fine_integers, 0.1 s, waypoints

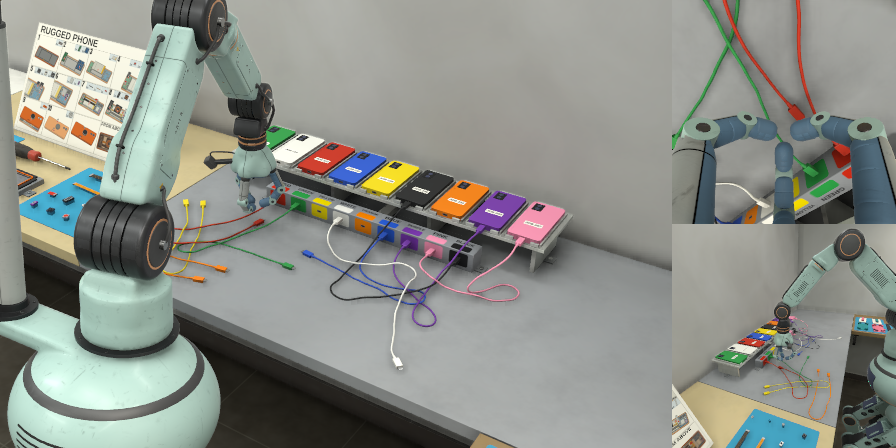R 468 103 54, -1 1 -100, 99 12 -1, 15, tips 0 -16 133, 13 8 132, -13 8 132. Base. Camera -874 -842 1019, 74 41 -53, 48 -87 0
46750,10349,5366,-20764,-23460,-4,1515,0,-1584,13253,1345,751,13210,-1337,778,13205,0,0,0

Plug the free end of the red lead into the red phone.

46710,10140,5358,-22696,-21596,-16,1533,0,-1579,13260,1320,756,13214,-1299,754,13205,13,46,0
